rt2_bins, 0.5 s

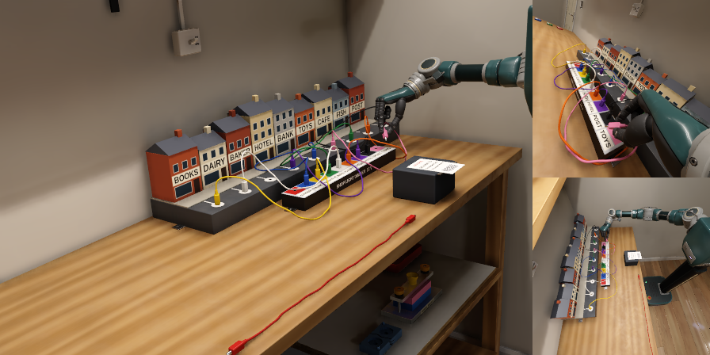R 629 -328 93, 6 42 -90, 68 65 35, 2, tips 14 32 125, 18 53 126, 6 45 62, -10 43 56, -22 41 51. Base. Camera -219 1170 550, 62 -71 -32, -77 -63 -8

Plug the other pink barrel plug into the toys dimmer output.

0 131 130 132 88 88 175 255 129 128 128 128 128 128 128 128 128 128 128 128 128 128 128 128 128 128
